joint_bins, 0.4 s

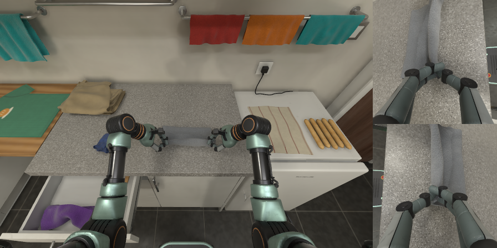R joints 12 -2 100 28 -93 2, 536 -110 218, 28 50 -82, 95 -1 32, 0, tips 0 -5 145, 12 -3 144, -12 9 148. L joints 12 -5 99 26 -93 0, 539 95 221, 27 -51 -82, -95 1 -32, 0, tips 0 9 143, 12 10 141, -12 -4 146. Torso joints 840. Base. Head 0 50. Camera 130 0 837, 64 0 -77, 0 -100 0

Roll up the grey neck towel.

119 128 139 128 123 131 0 128 128 128 128 128 128 128 128 128 120 127 138 127 121 131 0 128 128 128 128 128 128 128 128 128 128 128 128 128 128 128
